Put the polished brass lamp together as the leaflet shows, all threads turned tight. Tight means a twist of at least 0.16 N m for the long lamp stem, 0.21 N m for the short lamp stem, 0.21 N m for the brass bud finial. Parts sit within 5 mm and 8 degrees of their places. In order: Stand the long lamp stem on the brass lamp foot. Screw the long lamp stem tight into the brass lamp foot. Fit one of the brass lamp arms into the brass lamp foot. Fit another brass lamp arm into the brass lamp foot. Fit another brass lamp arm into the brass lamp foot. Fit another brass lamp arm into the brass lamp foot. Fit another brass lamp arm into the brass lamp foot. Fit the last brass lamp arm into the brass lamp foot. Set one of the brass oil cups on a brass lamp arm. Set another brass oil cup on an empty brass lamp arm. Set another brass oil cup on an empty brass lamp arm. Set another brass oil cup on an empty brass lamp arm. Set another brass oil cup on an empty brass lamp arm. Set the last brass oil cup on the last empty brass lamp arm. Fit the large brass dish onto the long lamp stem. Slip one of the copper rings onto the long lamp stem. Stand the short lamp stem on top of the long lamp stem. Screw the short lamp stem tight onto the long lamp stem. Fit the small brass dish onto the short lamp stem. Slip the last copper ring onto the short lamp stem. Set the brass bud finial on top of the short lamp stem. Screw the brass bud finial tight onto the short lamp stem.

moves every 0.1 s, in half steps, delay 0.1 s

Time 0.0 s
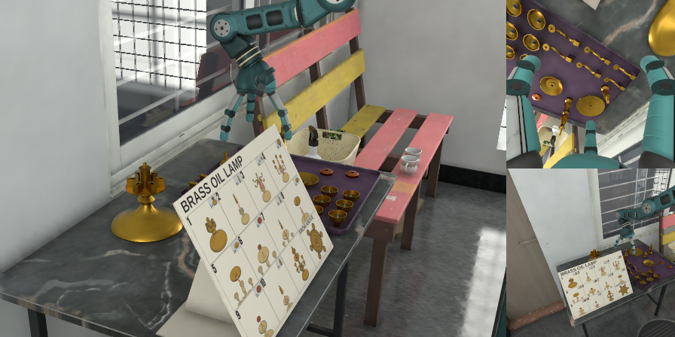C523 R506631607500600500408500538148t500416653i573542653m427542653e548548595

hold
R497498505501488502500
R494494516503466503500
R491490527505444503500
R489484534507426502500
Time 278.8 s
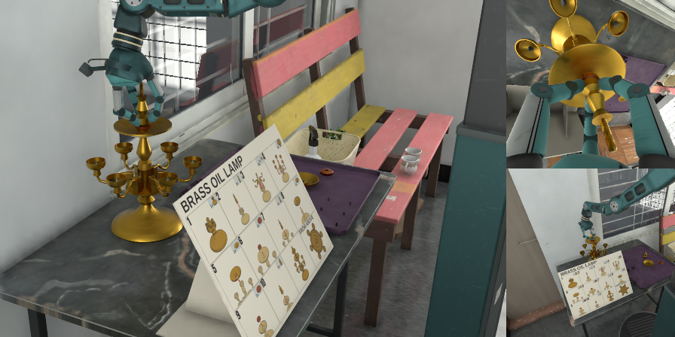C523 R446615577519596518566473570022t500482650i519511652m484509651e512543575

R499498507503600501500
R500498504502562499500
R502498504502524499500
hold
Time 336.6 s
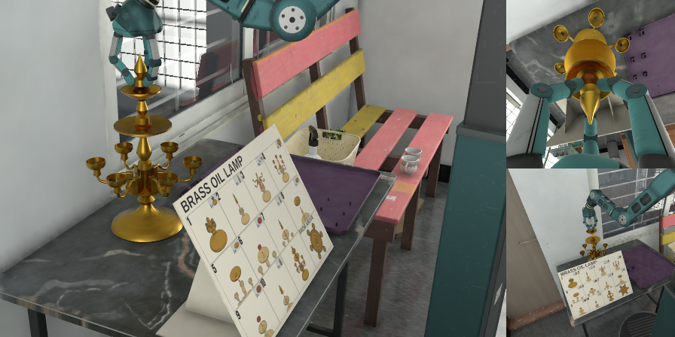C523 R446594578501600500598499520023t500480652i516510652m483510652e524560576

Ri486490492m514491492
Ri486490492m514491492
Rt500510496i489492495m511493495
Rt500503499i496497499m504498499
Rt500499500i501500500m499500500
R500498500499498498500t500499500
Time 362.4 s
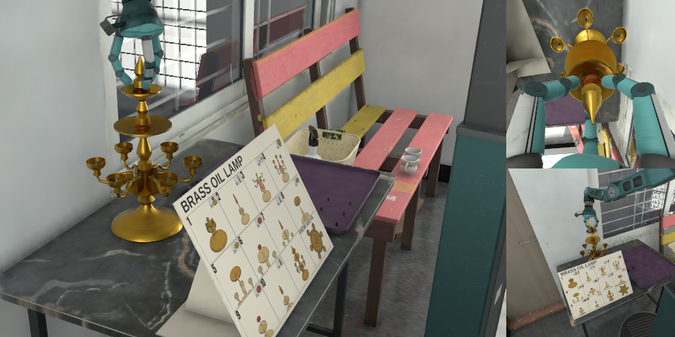C523 R446594578499600501452499588037t500473652i524514653m477513652e503528583

hold
Rt500501500i497498499m502499500
R500500500t500507500i495497499m504498500
R500500500500502500500t500509500
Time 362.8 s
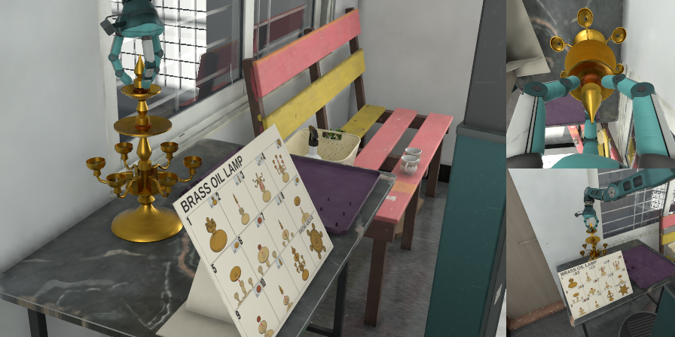C523 R446594578499600501452499588037t500473652i523513653m477513652e503528583

Rt500504500i496498500m504498500
R500500500500506500500t500504500i496498500m504498500
R500500500500528500500t500502499i498499499m503498499
R500500500500554500500t500508497i492495496m509495496
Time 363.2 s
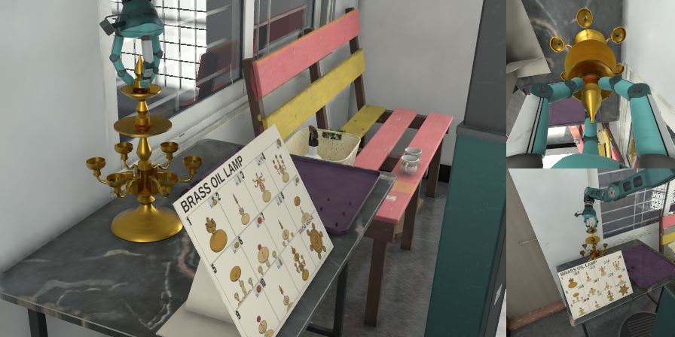C523 R446594578499600501454499589027t500479653i519511653m481511653e504529583

R501500502500584500500t500512494i486492492m515491491
R501500502500608500500t500513494i485491492m516491491
R502500499498618501500
R502498499498618501500
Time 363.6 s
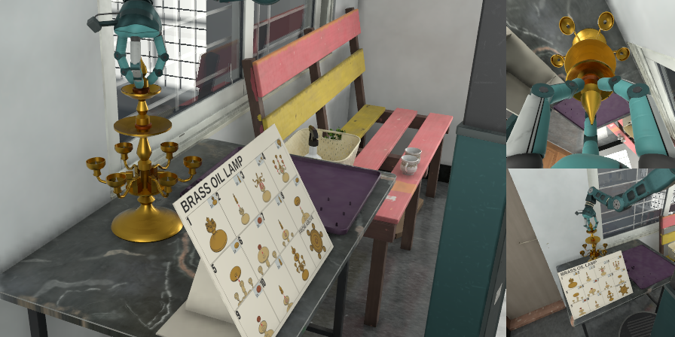C523 R446595578500600502510498599024t500481652i518510651m482510652e513546583

R502498499500618500500
R502498499500618500500
R502498499501610502500
R503498496503596501500
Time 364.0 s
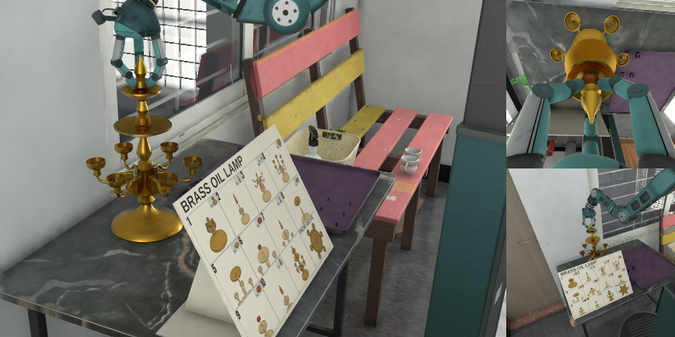C523 R446595578501600500583499555024t500481652i518510651m482510652e522558579

R501498497503560501500
R501498497500524500500
hold
hold
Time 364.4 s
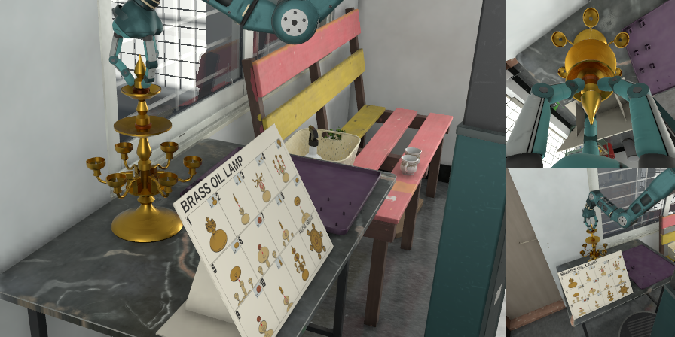C523 R446595578501600500599499511024t500481652i518510651m482510652e525561575

R501498497502498499500t500510495i489493494m512493494
R504498498t500504498i496497498m505497498
R504498498500498500500t500499500i501500500m499500500
R502498499500494500500t500499500
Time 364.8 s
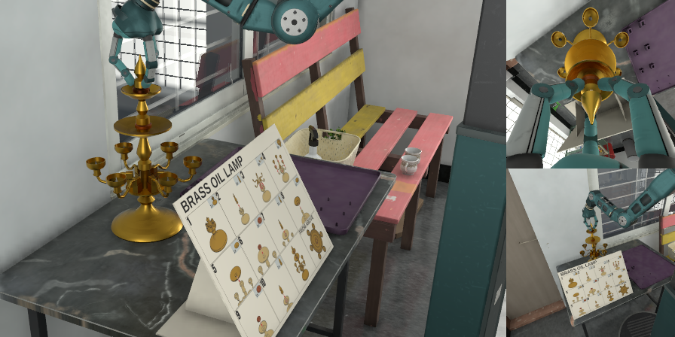C523 R446595578501600501599499512024t500481652i518511652m482510652e525561575

R502498499500470500500t500499500i501501500m498501500
R502498499500442500500t500498500i501501500m498501500
R502500499499412498500t500496500i503502500m496502500
R501500502499392498500m498501500
